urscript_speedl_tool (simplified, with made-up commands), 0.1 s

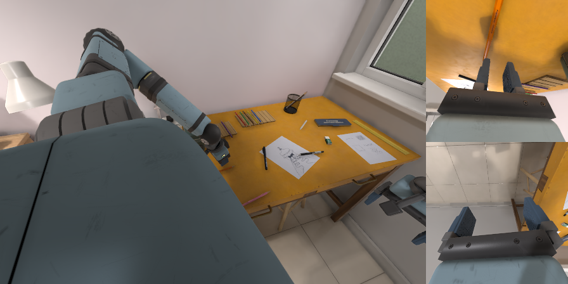R 446 418 190, 0 100 0, -43 0 90, 94. L 37 551 498, 27 95 17, -52 0 85, 28. Camera 601, 0 67 74, 100 0 0

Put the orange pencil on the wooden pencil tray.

right: speedl(in_tool([0.000, 0.000, 0.000, 0.00, 0.00, 0.00]), a=5)
right: rq_move(0)
left: speedl(in_tool([0.047, -0.049, 0.014, 0.05, -0.02, 0.30]), a=5)
left: rq_move(179)
